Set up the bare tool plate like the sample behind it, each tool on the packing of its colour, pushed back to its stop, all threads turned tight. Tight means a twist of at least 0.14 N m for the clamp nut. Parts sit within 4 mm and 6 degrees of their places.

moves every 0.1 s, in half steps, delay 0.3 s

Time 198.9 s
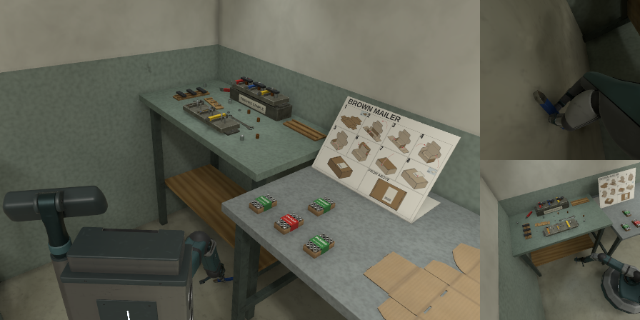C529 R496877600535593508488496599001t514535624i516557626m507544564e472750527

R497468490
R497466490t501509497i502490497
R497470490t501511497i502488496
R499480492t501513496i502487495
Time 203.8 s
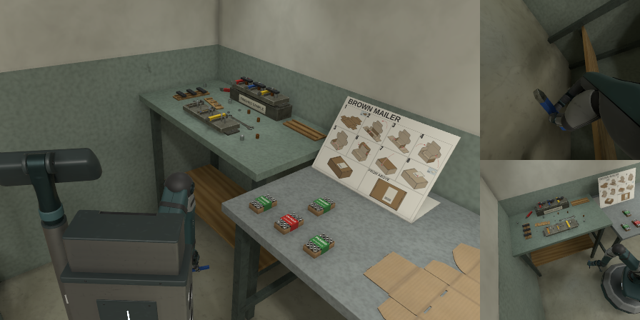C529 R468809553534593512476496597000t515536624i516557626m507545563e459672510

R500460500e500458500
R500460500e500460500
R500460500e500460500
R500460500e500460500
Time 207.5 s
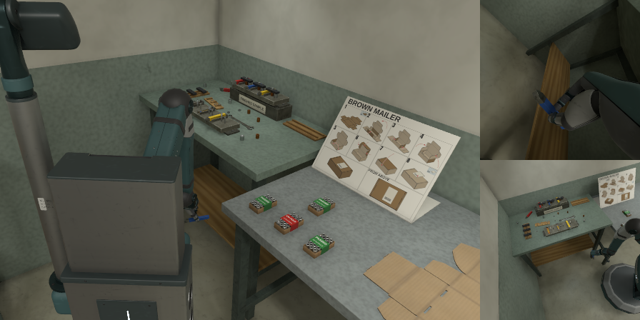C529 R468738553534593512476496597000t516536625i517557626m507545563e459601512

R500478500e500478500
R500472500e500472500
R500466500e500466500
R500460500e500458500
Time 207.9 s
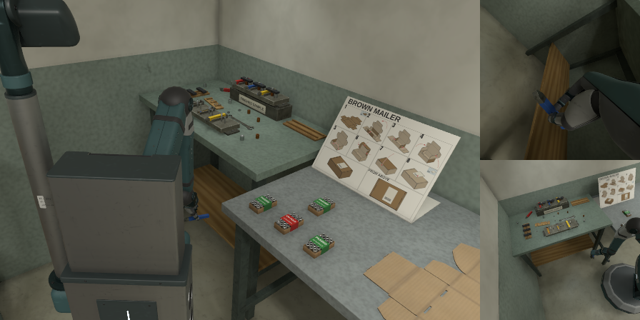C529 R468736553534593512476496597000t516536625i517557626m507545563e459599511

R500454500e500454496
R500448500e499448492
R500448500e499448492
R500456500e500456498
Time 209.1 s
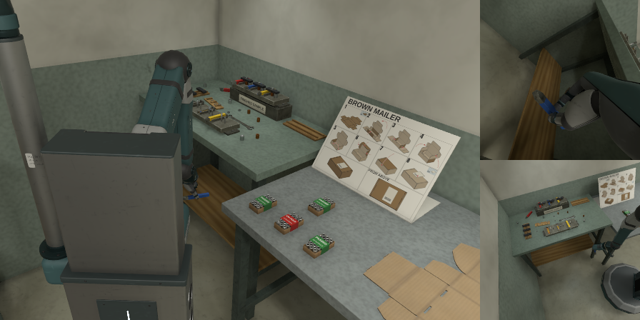C529 R468709553534593512476496597000t516536625i517557626m507545563e459573510

R500458500e500458500
R500460500e500458500
R500460500e500460500
R500460500e500458500
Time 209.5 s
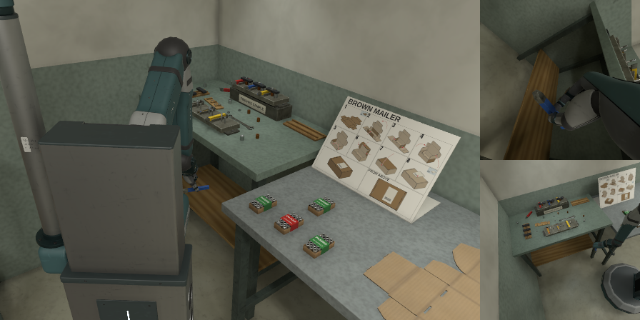C529 R468700553534593512476496597000t516536625i517557626m507545563e459564510

R500460500e500460500
R500460500e500458500
R500458500e500458500
R500456498e500456498
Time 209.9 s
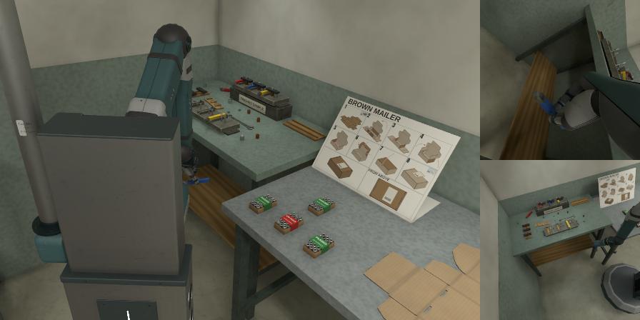C529 R468691553534593512476496597000t516536625i517557626m507545563e459555510

R500456500e500456498
R500458500e500458500
R500456500e500456498
R500458500e500458498
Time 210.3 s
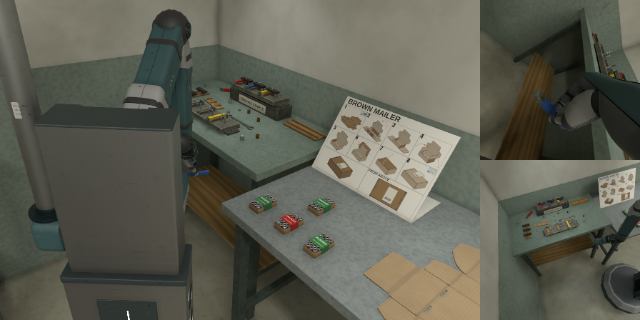C529 R468682553534593512476496597000t516536625i517557626m507545563e459546510

R500460500e500460500
R500462500e500462502
R500460500e500458500
R500460500e500460500
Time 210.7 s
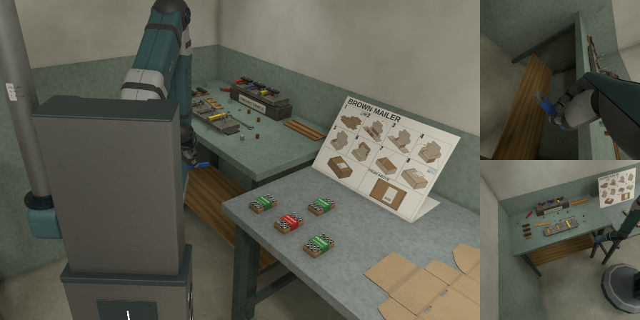C529 R468674553534593512476496597000t516536625i517557626m507545563e459537510

R500458500e500458500
R500456500e500456498
R500456500e500456498
R500460498e500460500
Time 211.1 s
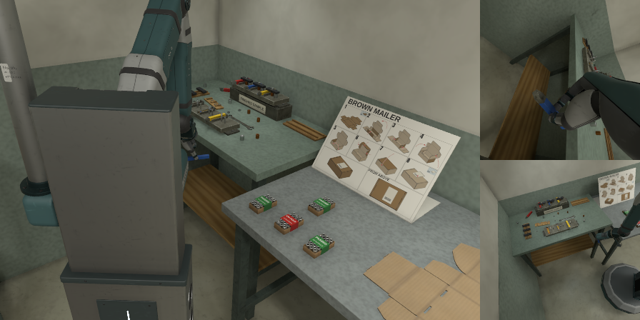C529 R468665553534593512476496597000t516536625i517557626m507545563e459529510

R500460500e500460500
R500460500e500460500
R500458500e500458500
R500458500e500458500
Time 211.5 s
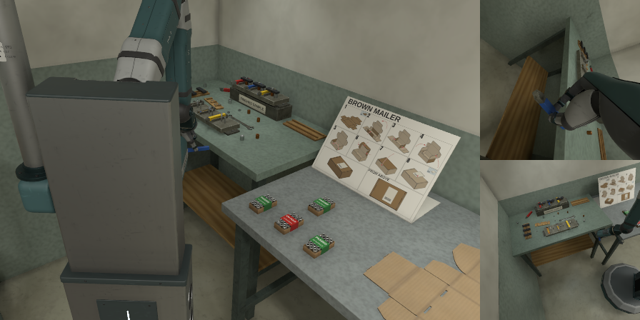C529 R468656553534593512476496597000t516536625i517557626m507545563e459520510

R500460500e500460500
R500462500e500462502
R500466500e502466506
R500472500e501470508
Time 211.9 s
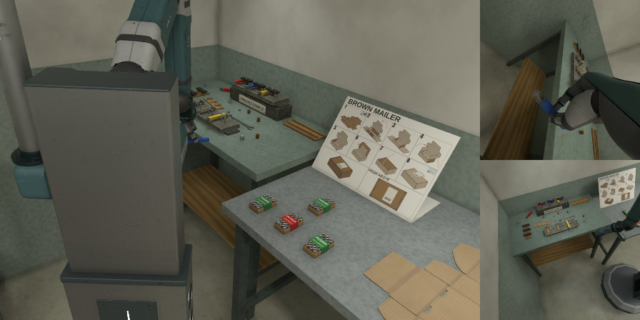C529 R468647553534593512476496597000t516536625i517557626m507545563e459511510

R500480500e502478504
R500486500e500486500
Re500492498
R500494500
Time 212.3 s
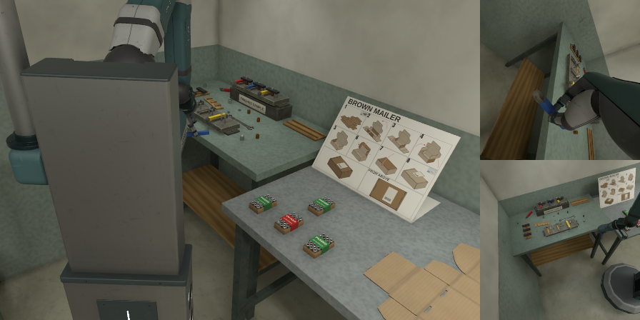C529 R468641553534593512476496597000t516536625i517557626m507545563e459504511

hold
hold
R499498510500498500500
R499500522498496498500
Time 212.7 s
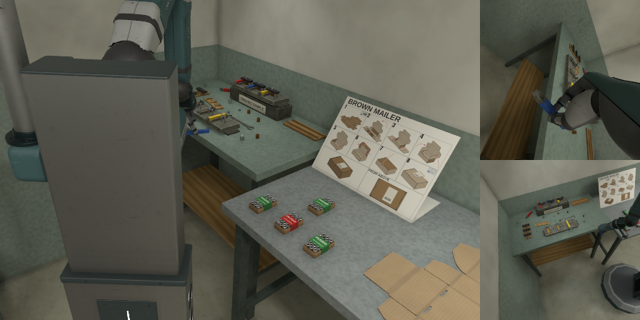C529 R468640553534593512476496597000t516536625i517557626m507545563e459502512

R497502540498494498500
R498502558500492496500
R497504576500490494500
R494504590498488494500
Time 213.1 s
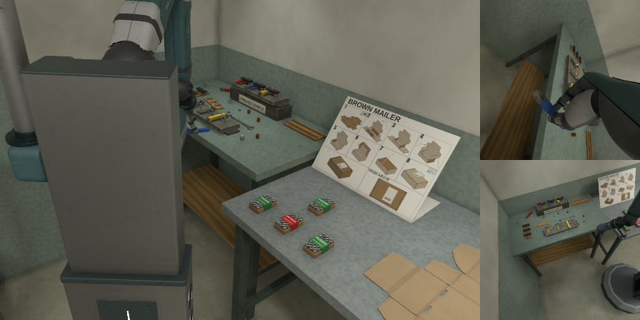C529 R468640556534593512474497597000t516536625i517557626m507545563e459503512

R494504598499488492500
R494504600501488492500
R494504600501488492500
R494504598501488492500
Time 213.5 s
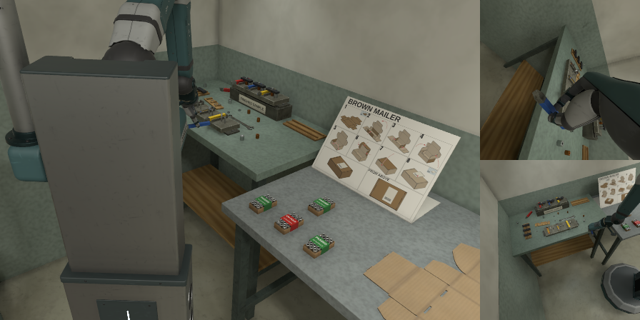C529 R467641573537592514467499594000t516536625i517557626m507545563e457506515

R494504598501488492500
R494504598501488492500
R494504598501488492500
R492504598501490492500
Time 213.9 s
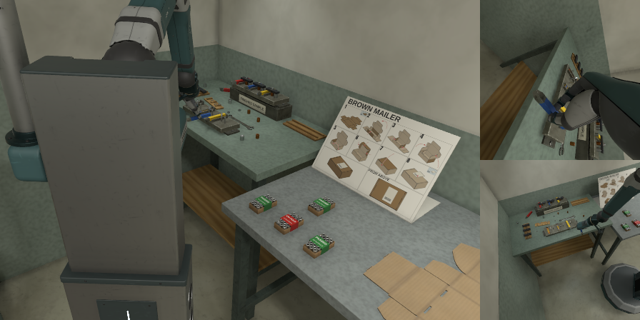C529 R467642595541590517458502591000t516536625i517557626m507545563e456514520

R492504598500490494500
R494506594501490492500
R495504586502490494500
R495504576502492494500
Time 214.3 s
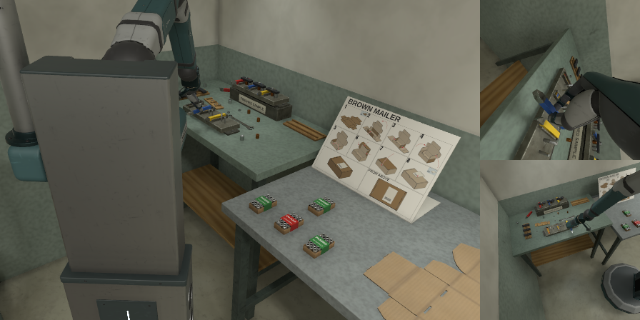C529 R466644616545587520451505587000t516536625i517557626m507545563e454525525

R496502560500494496500
R497502548500494496500
R496500534
R497500522502498498500
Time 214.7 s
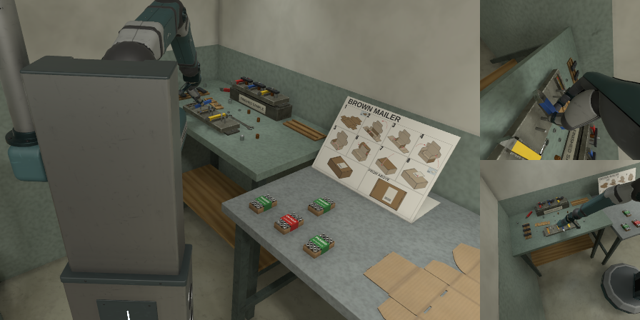C529 R465645633547585522446508584000t516536625i517557626m507545563e453540529

hold
R500498504
hold
hold
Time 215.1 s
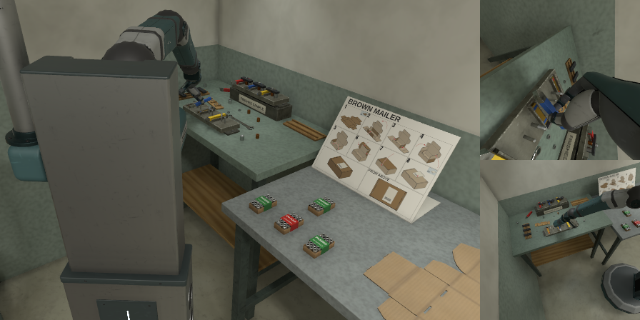C529 R465645640548584524444509582000t516536625i517557626m507545563e453550531

R500506504492500501500
R502512506486502503500
R502520504488502501500
R500526502
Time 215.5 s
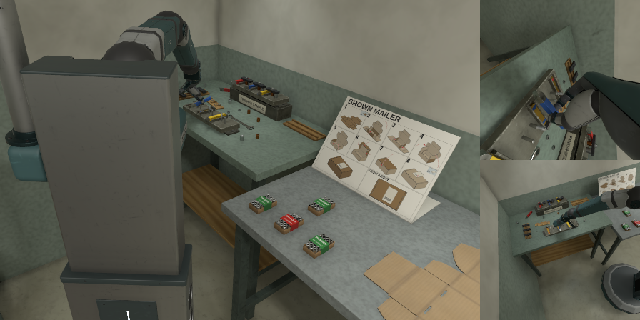C529 R465645640548584523444509582000t516536625i517557626m507545563e453550531

R500528500500500500500
R500526500
R500520500
R500514500
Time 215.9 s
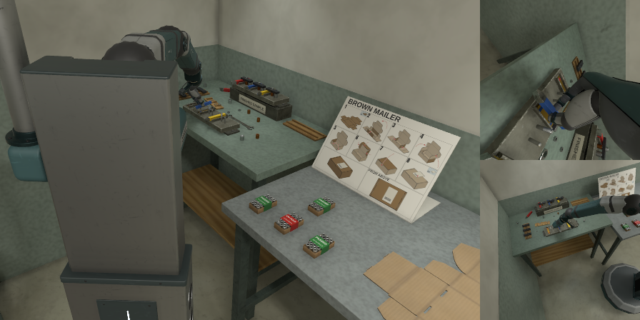C529 R465650641547586517445514582000t516536625i517557626m507545563e453560531

R498506502
R498502502
R498500502506498498500
R498500500514498497500
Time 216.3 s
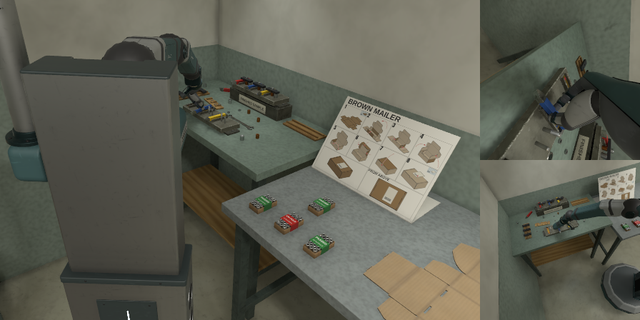C529 R465654641547586517445514582000t516536625i517557626m507545563e453566530

R498498496522498497500
R498498494528498496500
R500498494530498496500
R500500494526500498500
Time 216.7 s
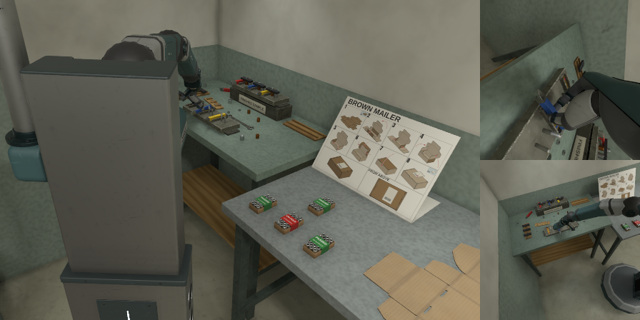C529 R465654641548584524444509582000t516535625i517557625m507545563e453563531

R502504496516500499500
R502510498
R504508502
R506506504500500498500
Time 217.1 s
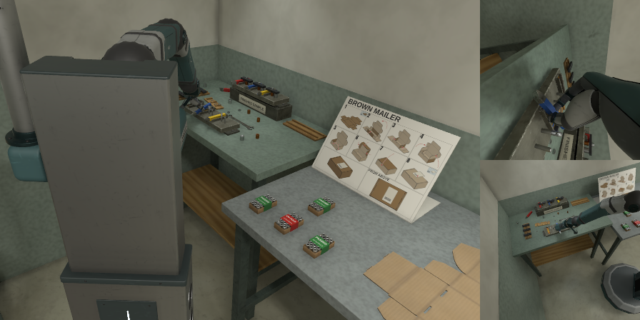C529 R465654641550577540443494582000t516535625i517557625m507545563e453555531

R510504507
R510504507502500498500
R508504504
hold
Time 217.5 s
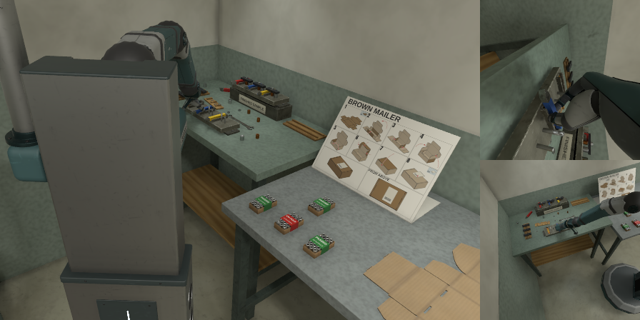C529 R465655641550576541443493582000t516535625i517557625m507545563e453557531

hold
R504502500494506508500
R504502500491510513500
R504502500493508510500
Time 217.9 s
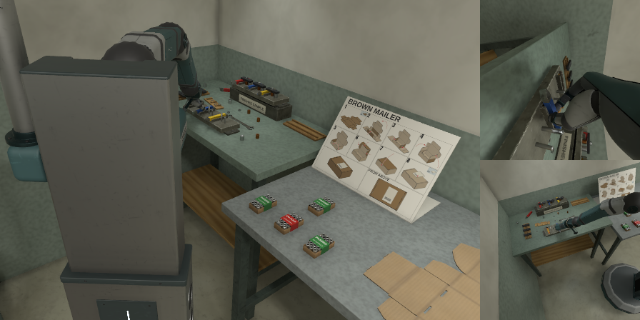C529 R466655642551575542443493582000t516535625i517557625m507545563e453558531

hold
hold
R500500500500500500500
hold
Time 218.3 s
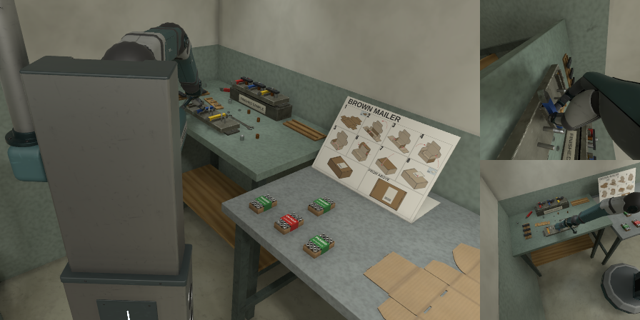C529 R466655642548580536448493585000t515536624i517557625m507545563e454558531

hold
hold
R500500500
hold
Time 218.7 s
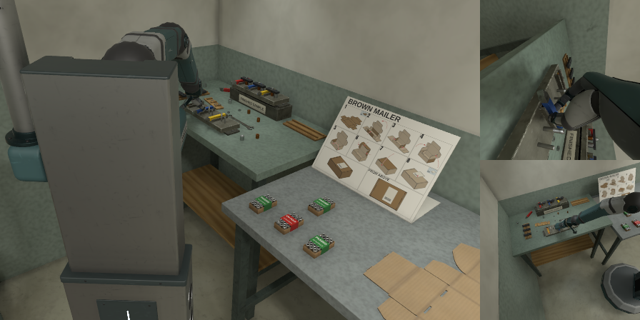C529 R466655642548580536448493585000t515536625i517557625m507545563e454558531

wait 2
Rt504517494i502485494
R502502500t502508498i500493498
Rt500499500i499500500
R502504500t500498500i500502500
Rt500496500i500504500
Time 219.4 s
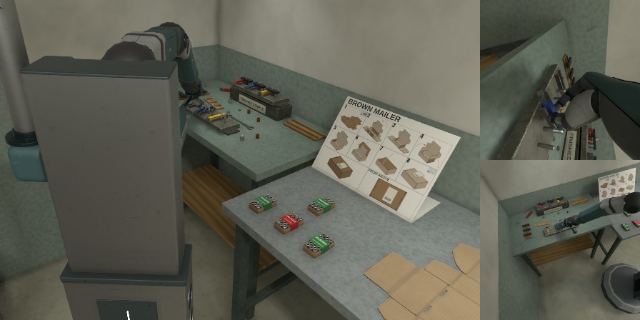C529 R466655642548580536448493585000t516536625i518557625m507545563e454558531

Rt500494500i499506500m500499503
Ri498506500m500500504
Ri498505499m500497506
Rt500499500i499502500m500499506
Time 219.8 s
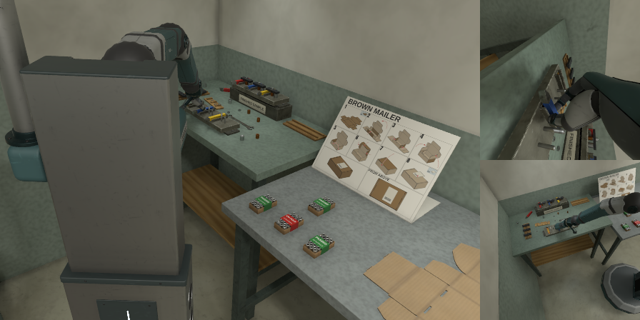C529 R466655642548580536448493585004t515533625i517559626m507545563e454558531

Rt500501500i499500500m500500504
Ri500499500m500501504
Rm500501503
hold
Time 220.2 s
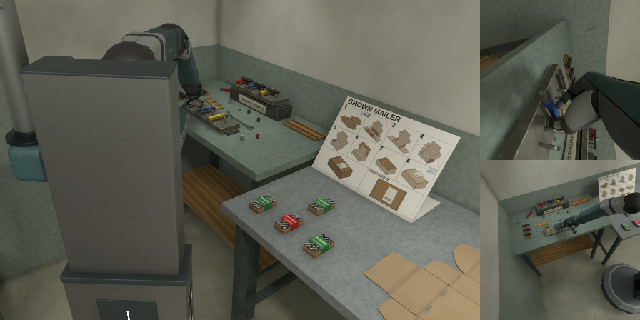C529 R467656642548580536448493585011t515528625i515565625m507542569e454559531

Rm499500502
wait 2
R500488500t500493500i500507500
R502474498t500486500i500513500
R504454494
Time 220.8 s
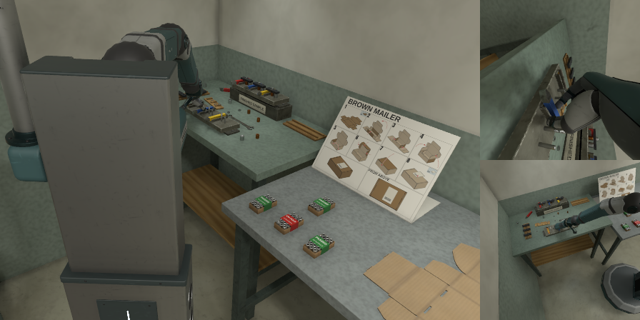C529 R467656642548580536448493585010t515529625i515564625m506543574e454559531

R513442487498502500500
R532448464498506502500
R554464439498512504500
R567482424498514504500
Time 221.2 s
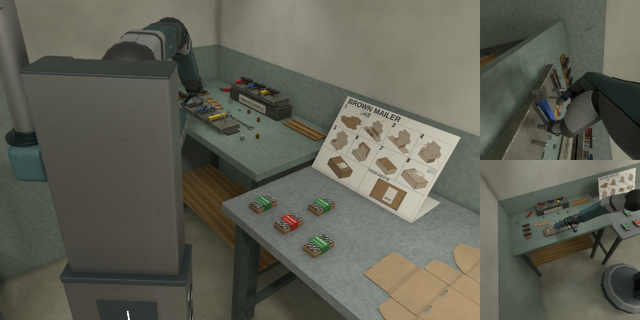C529 R467650641548580536448493585026t515518625i516575625m506543574e454553531

R571494420498514502500
R571500420498514502500
R573502420498516504500
R573502420496518504500
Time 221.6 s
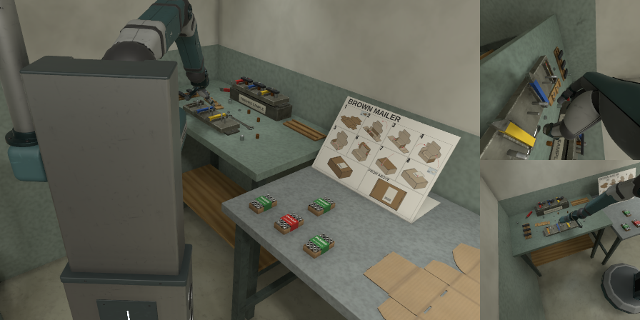C529 R477642630549581532454493589030t515515625i515577625m506543574e459536528

R573500422496518504500
R573498422498518504500
R573500420498518502500
R573500418498518502500
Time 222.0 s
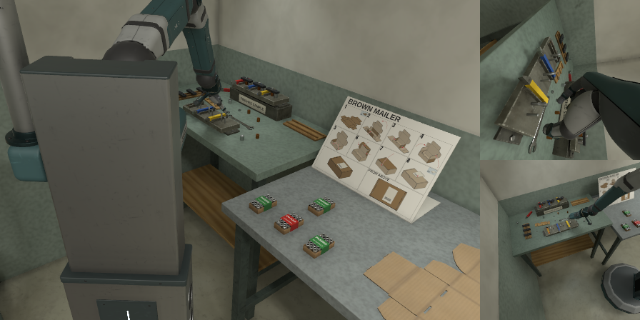C529 R491642613550583525465493593030t515515625i515577625m506543574e466527524

R573500420498520504500
R573500420498520504500
R575500421498520502500
R573500422498520502500
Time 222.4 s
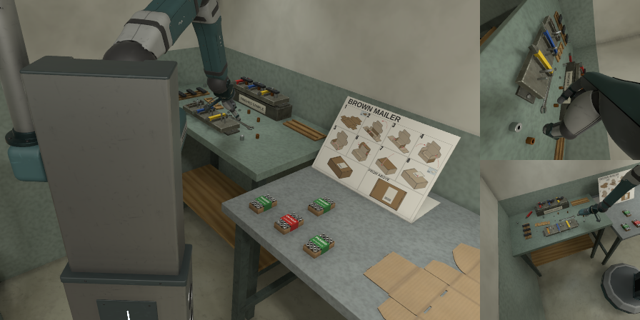C529 R506642596551584517477494597030t515515625i515577625m506543574e474521519

R573500422500522504500
R573500420500522504500
R573500420498522504500
R573500418498522504500
